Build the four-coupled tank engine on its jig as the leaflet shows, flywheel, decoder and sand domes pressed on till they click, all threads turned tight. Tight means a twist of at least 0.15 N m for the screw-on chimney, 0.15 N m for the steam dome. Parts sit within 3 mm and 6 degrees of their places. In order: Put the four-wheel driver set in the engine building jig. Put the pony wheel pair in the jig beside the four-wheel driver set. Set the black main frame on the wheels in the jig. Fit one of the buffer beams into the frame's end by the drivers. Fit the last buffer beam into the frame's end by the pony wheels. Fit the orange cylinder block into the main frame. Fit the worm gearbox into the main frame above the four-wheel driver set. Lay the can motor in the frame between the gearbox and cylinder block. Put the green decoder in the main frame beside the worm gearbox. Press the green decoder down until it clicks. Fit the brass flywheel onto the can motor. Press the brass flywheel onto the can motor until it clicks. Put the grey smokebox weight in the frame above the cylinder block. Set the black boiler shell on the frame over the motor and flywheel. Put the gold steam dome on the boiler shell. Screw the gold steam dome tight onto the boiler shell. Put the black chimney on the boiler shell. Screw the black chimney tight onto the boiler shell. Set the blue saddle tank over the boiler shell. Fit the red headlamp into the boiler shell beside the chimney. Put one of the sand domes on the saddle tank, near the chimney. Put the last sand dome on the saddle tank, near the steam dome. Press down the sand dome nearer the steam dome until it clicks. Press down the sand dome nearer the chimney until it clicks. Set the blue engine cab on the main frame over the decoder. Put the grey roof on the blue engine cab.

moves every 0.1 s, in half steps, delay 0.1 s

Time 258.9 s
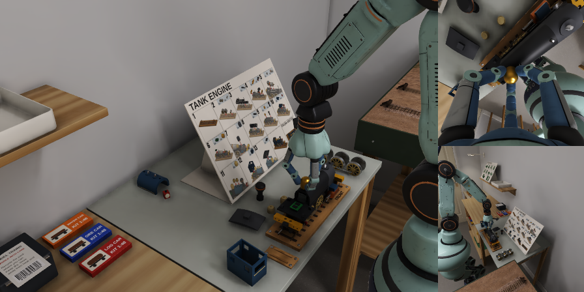C531 R546652460499600501582501442019t500482645i515508646m485509646e582526412

hold
Rt500514493i479489488m519489489
Rt500511495i483491491m515491492
Rt500509496i487493493m512493494
Rt500503499i495498498m504498498
Rt500499500i501500500m499500500
R500500500t500497500i502501500m498501500
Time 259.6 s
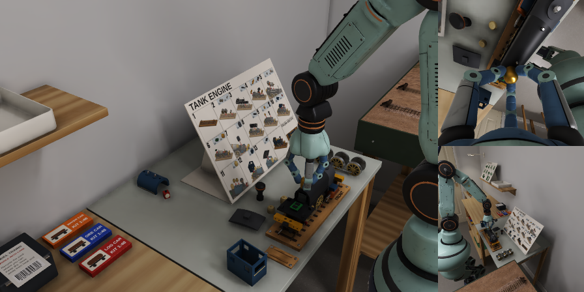C531 R546652460500600501580501440021t500482646i516509646m484509646e582526412

Rt500496500i503502500m497502500
hold
Rt500499500i503502500m498501500
Rt500499500m498501500
